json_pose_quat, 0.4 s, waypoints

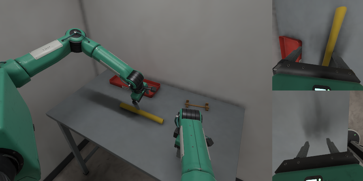R 655 -253 953, 0 1 -100, -91 -41 -1, 62. L 690 111 969, 31 15 -94, -86 -39 -34, 110. Base. Camera 279 -504 1627, 40 68 -62, 84 -54 -4
{"right": {"position": [0.655, -0.253, 0.953], "rotation": [0.005, -0.841, 0.541, 0.001], "gripper": 0.062}, "left": {"position": [0.690, 0.111, 0.969], "rotation": [0.148, -0.828, 0.533, -0.093], "gripper": 0.110}, "base": [0.000, 0.000, 0.000]}

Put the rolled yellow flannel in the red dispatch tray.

{"left": {"position": [0.669, 0.101, 0.957], "rotation": [0.003, -0.841, 0.542, -0.003]}}
